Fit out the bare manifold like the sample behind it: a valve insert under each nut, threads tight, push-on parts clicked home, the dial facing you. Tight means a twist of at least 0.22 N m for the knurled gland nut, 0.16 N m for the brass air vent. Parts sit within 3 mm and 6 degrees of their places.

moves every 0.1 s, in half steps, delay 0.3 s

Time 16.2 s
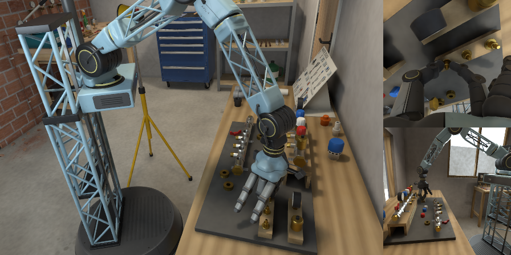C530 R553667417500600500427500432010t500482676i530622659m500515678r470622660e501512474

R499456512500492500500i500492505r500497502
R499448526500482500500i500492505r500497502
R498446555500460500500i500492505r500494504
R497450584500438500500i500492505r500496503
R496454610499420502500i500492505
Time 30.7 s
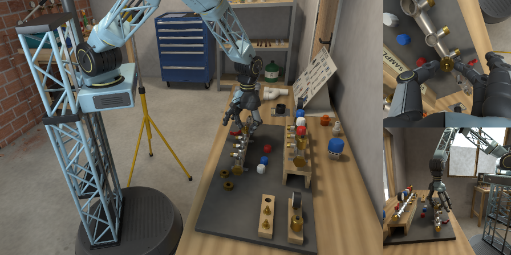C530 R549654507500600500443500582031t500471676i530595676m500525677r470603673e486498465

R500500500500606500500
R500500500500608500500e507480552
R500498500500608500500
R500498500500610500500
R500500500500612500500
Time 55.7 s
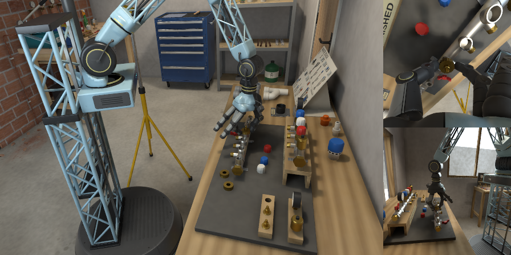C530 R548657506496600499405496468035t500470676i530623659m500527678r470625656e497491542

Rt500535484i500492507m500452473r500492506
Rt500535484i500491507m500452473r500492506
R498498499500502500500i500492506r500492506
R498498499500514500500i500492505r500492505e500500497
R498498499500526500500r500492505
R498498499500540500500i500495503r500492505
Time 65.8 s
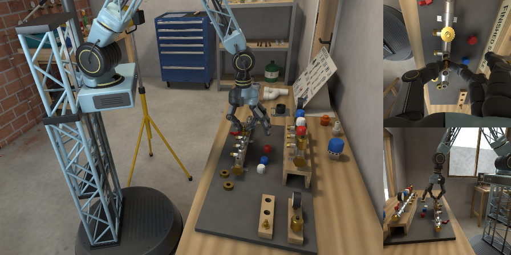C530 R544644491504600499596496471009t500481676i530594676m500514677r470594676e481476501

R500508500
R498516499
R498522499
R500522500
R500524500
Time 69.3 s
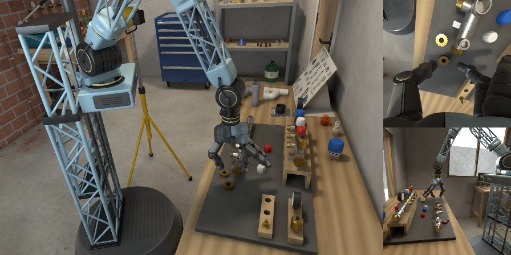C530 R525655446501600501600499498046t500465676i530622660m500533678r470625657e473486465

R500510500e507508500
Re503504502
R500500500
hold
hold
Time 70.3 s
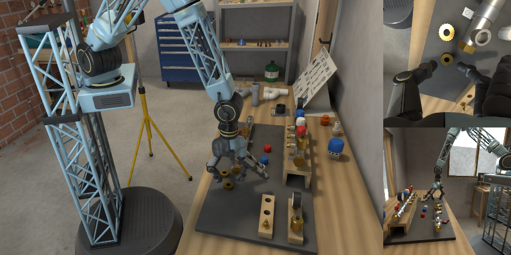C530 R523665441500600500600500505046t500465676i530622659m500533678r470625657e476492460

R500520500500498500500
R500512500
R500508500
hold
hold
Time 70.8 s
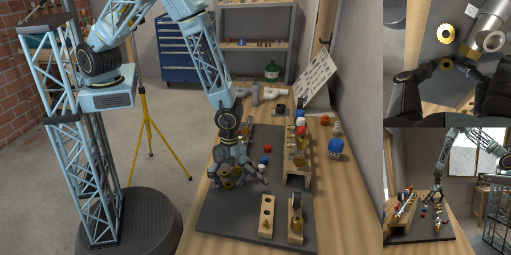C530 R523672441500600500600500505046t500465676i530622659m500533678r470625657e479497458

R500502500t500503500i500503497m500498500
R500500500t500505500m500496500
hold
Rt500505500m500496500
Rt500505500m500496500
Rt500505500
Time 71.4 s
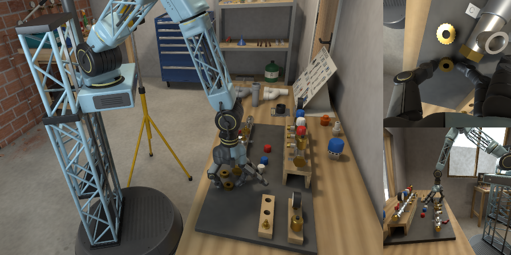C530 R523673441500600500600500505043t500466676i530621660m500532678r470625657e480498458

R500500500t500505500m500496500
Rt500502500i500503497m500498500
Rt500504498i500501499m500492498r500497502
R500498500t500507497i500497503m500487496r500493506
R500486500t500508497i500493505r500493506
R500468503500498500500t500509498i500492506m500487496r500492506
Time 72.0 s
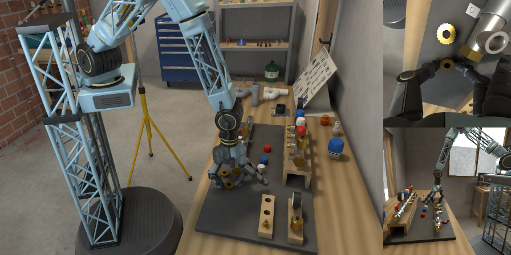C530 R523673441500600500600500505034t500471676i530621660m500528678r470625657e480498458

R503440510500488500500i500492506r500492506
R506418519500470500500i500492505r500492506
R517406539501438498500r500492505
R523408558500410500500r500492505
R529422567500394500500i500494503r500495503
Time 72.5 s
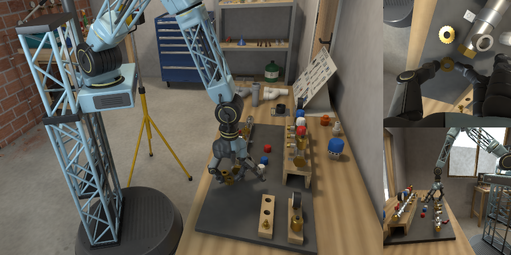C530 R523667442500600500600500509031t500472676i530612667m500526678r470614666e477493460

R531440571502390501500i500493504r500494503
R529456570502388501500
R531466571502388501500i500495502r500496502
R530474572502386501500r500496502
R528480571502388501500
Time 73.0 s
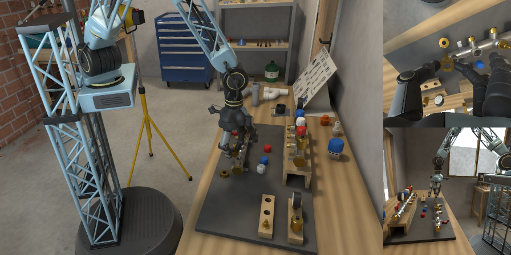C530 R529645457500600500559500581031t500472676i530601674m500526678r470602673e464481463

R529486570503388500500i500497501r500496501e501520471
R531490571501388498500e508526469
R530498568501390498500r500497501e515534469
R529504567500394500500e521538473
R524510556502410501500e525538476
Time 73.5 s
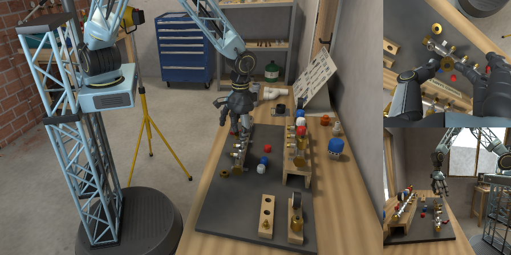C530 R537639475500600500463500593031t500472676i530596676m500526678r470596676e462483459

R518512544502428501500e526534481
R511516530501452498500e521526488
R508518520501472498500
R503514510501488498500
R500508503500496500500
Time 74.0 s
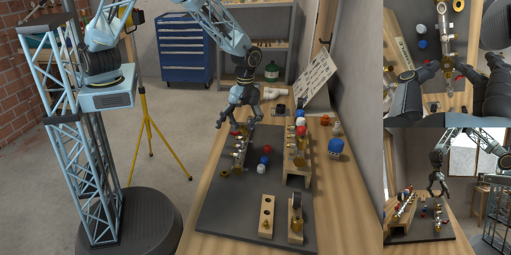C530 R543641489499600500407499538031t500472676i530594676m500526678r470594676e468491453

R500504500
R500500500500500500500
hold
hold
R500508500
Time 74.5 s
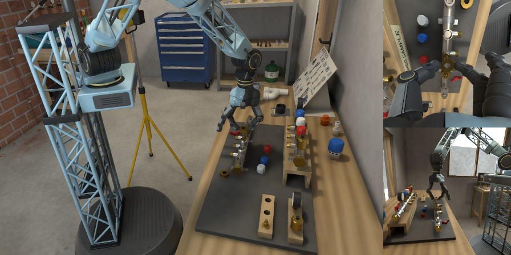C530 R544644491500600500405500530031t500472676i530594676m500526678r470594676e471494452

R502520501
R503528500
R500528500
R498526499
R500526500
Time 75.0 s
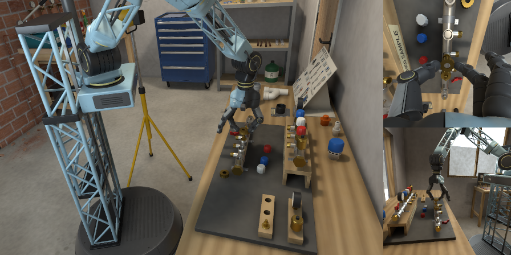C530 R544646491500600500404499530031t500472676i530594676m500526678r470594676e472495452

R502526501
R499524502
R498514499500512500500
R500504500500528500500
R500500500500552500500
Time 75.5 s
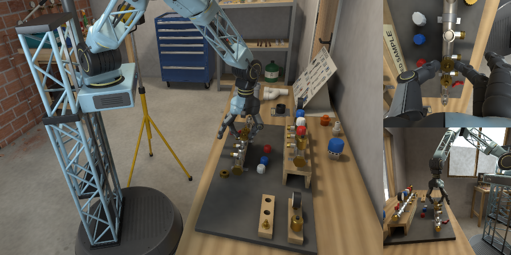C530 R544653491500600501404499530031t500472676i530594676m500526678r470594676e475499451

R500500500500574500500e508480533
R500500500500590500500
R500500500500598500500
R500500500500602500500e516474550
R500500500500604500500
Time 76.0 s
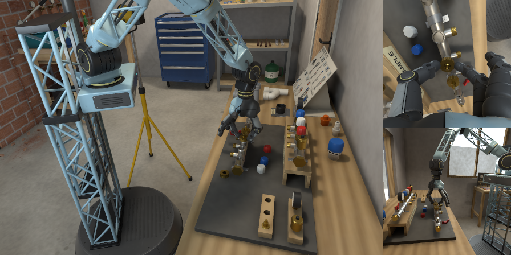C530 R544654491500600501420499559031t500472676i530594676m500526678r470594676e478497456

R500500500499604502500
R500500500499604502500
R502500501500608500500
R500500500500610500500
R500500500500612500500e514484556
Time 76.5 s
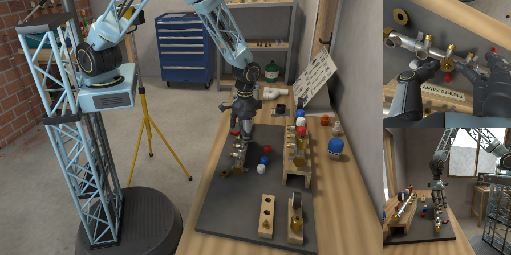C530 R544654491500600501496499600031t500472676i530594676m500526678r470594676e481491469

R502500501499612502500
R499500502499614502500
R502500501498614499500
R502500501498612499500
R500500500500612500500
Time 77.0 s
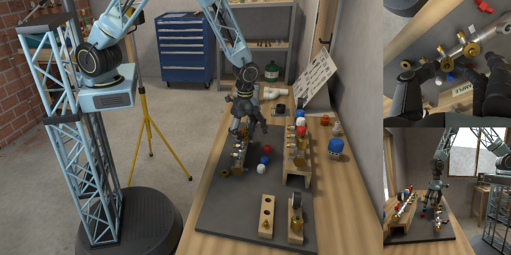C530 R544654491500600501581499559031t500472676i530594676m500526678r470594676e485486483

R500500500500612500500
R500500500500612500500e513498551
R500500503500612500500
R500500500500614500500
R499500502499614502500
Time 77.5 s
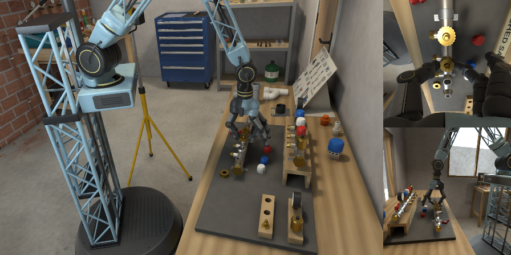C530 R544654491501600500589500454031t500472676i530594676m500526677r470594676e488484498

R500500503499612502500
R502500501499612502500
R499500502498612499500
R499500502498612499500e510508551
R499500502500612500500
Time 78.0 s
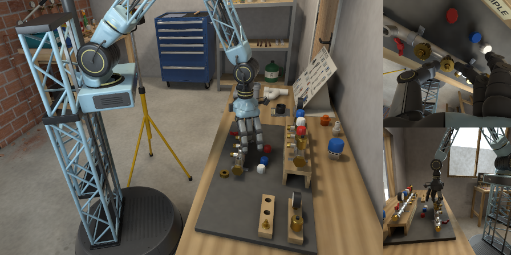C530 R544654491500600500509500400031t500472676i530594676m500526678r470594676e492484512

R502500501500614500500
R500500503499614502500
R500500503499612502500
R500500503500608500500
R499500502500604500500
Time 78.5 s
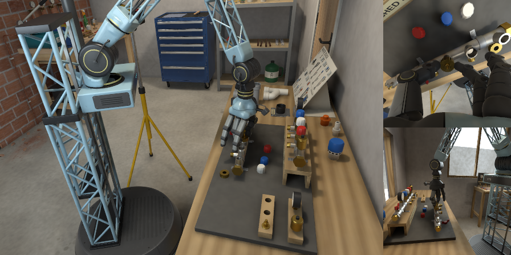C530 R544654491500600500420500439031t500472676i530594676m500526678r470594676e495486526

R499500502500594500500
R499500502499578502500
R499500502499556502500
R499500502500532500500
R499500502500514500500
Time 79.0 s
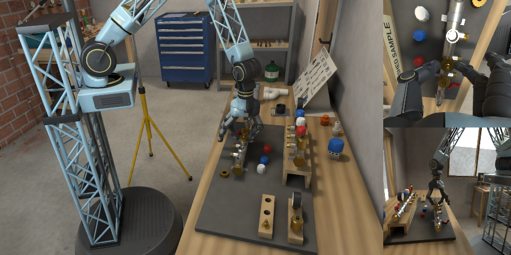C530 R544654491500600501403500526031t500472676i530594676m500526678r470594676e498492541

hold
hold
hold
R499498502t500504499m500492498
Rt500501500m500499500
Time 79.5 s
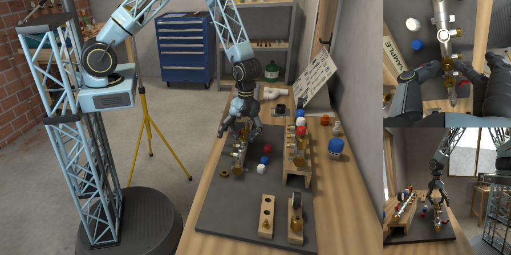C530 R544654491500600500411499546031t500472676i530594676m500526678r470594676e499494546

R499498502t500499500m500501500
hold
Rt500499500m500501500
R498498499m500501500
R498490499500492500500t500496500m500504500
R498480499500480500500m500503500
R500480500500454500500t500496500i500504498r500504498
R500488500500428500500i500515492r500516492
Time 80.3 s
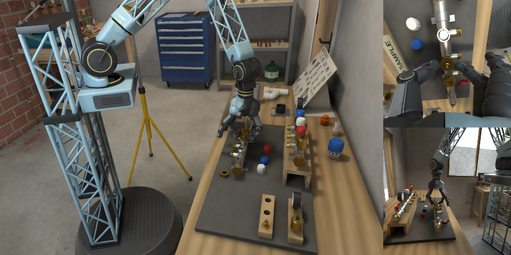C530 R544654491499600500411499545035t500470676i530594676m500528678r470594676e499494546

R501496498500408500500i500517491r500520489
R500498497502398501500t500500499i500520487r500519488
R500500497502392501500i500516489r500515489
R500500500500388500500i500511491m500501500r500510492e486480436
R500500500500386500500i500506495r500506495
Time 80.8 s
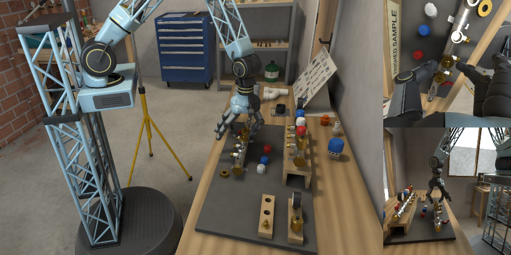C530 R544651491499600500400499491042t500466676i530609669m500531678r470611668e495489540

R498498499500386500500i500503497r500503497
R501500498500388500500r500502498
R501500498500388500500
R500500500500388500500
R500500500500388500500
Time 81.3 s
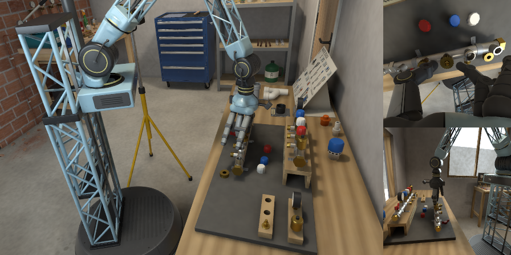C530 R544651491499600499454498411043t500466676i530623658m500532678r470623658e492484525

R500500500500388500500
R500500500500386500500
R500500500500386500500
R500500500501388498500
R499500502501388498500
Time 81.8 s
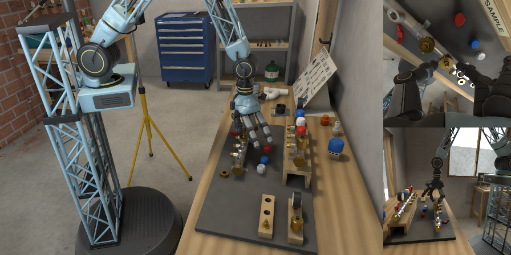C530 R544651491501600498550498414043t500466676i530624657m500532678r470624657e489482512

R499500502500388500500e483504427
R499500502500388500500
R500500500502388501500
R498500499502388501500
R500500500503388500500
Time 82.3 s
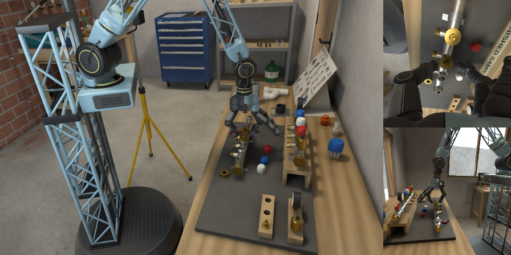C530 R544651491503600499599497487043t500466676i530624657m500532678r470624657e485481496

R500502500503390500500
R498502499501392498500
R498500499501392498500
R499500502500392500500
R498500499502394501500
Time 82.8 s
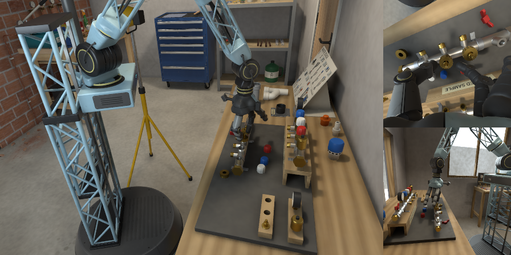C530 R544651491502600503557497582043t500466676i530624657m500532678r470624657e481485478

R500502500502396501500
R498500499502398501500
R500500500500398500500
R500500500500398500500e488536448
R500502500502396501500
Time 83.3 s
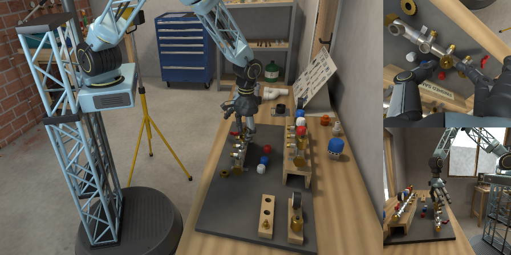C530 R544651491499600504466496594043t500466676i530624657m500532678r470624657e477491463

R498502499502398501500
R500504500500406500500
R499508502500418500500
R500516500500444500500
R500522500500468500500
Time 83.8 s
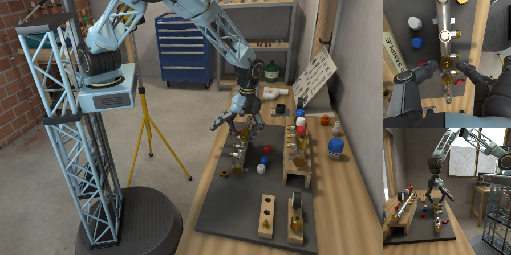C530 R544651491496600502405496531043t500466676i530624657m500532678r470624657e475501450

R500514500
R500504500500496500500
hold
hold
hold
